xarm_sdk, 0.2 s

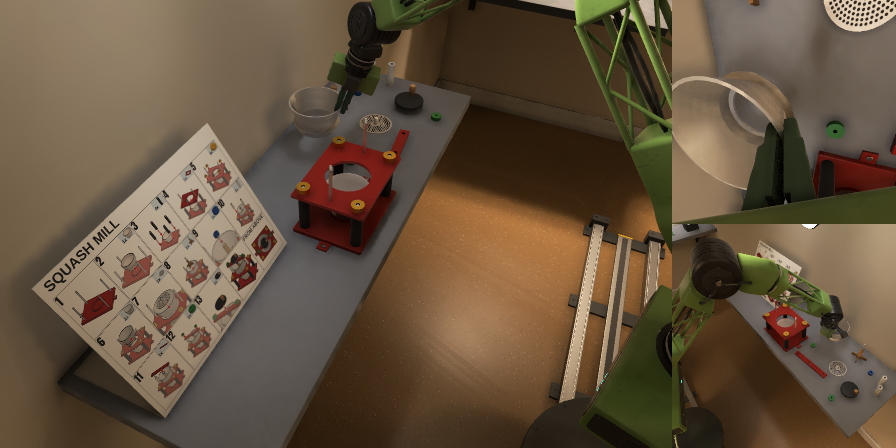R 962 -7 99, 26 17 -95, -80 -52 -30, 4. Base. Camera 247 839 855, 45 -53 -72, -76 -66 1
arm.set_servo_cartesian([962.3, -7.3, 99.2, -162.3, -0.1, -56.9])
arm.set_gripper_position(30)
base.move(0.0, 0.0, 0.0)

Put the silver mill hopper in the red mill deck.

arm.set_servo_cartesian([937.1, 7.9, 142.1, -162.0, 0.0, -56.9])
arm.set_gripper_position(0)
